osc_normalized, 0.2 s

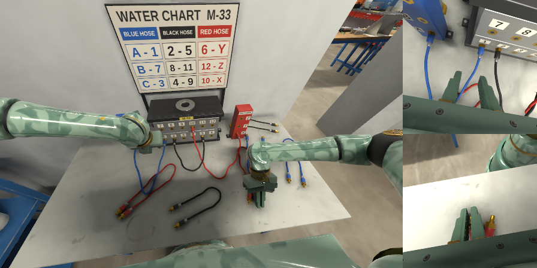R 251 -249 16, -57 -4 -82, -7 100 1, 6. L 488 146 133, 42 0 -91, 1 -100 1, 32. Base. Camera 135 -9 580, 66 -8 -75, -12 -99 0

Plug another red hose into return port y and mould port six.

[0.006, -0.045, 0.009, 0.000, 0.000, 0.000, 0.61, 0.000, 0.000, 0.000, 0.000, 0.000, 0.000, 0.42, 0.000, 0.000, 0.000]
